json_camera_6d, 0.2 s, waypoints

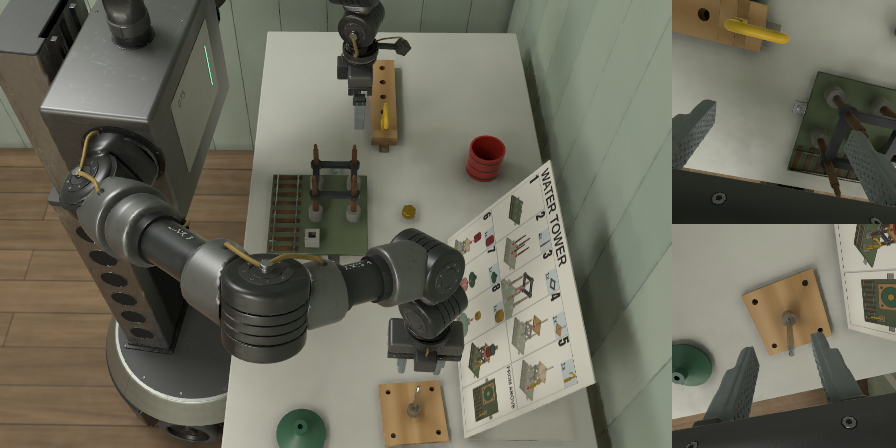R 135 230 1141, 1 57 82, 100 4 -4, 45. L 48 -252 1457, 0 58 82, -1 82 -58, 110. Base. Camera 1989, 0 -57 -82
{"right": {"position": [0.135, 0.230, 1.141], "rotation": [0.056, -0.817, 0.574, 0.998, 0.042, -0.036], "gripper": 0.045}, "left": {"position": [0.048, -0.252, 1.457], "rotation": [1.000, 0.008, -0.009, -0.012, 0.815, -0.579], "gripper": 0.110}, "base": [0.000, 0.000, 0.000]}

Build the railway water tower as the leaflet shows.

{"right": {"position": [0.142, 0.265, 1.134], "rotation": [-0.170, -0.806, 0.567, 0.985, -0.142, 0.094], "gripper": 0.045}, "left": {"position": [0.088, -0.290, 1.491], "rotation": [1.000, 0.008, -0.011, -0.013, 0.820, -0.573], "gripper": 0.110}, "base": [0.000, 0.000, 0.000]}
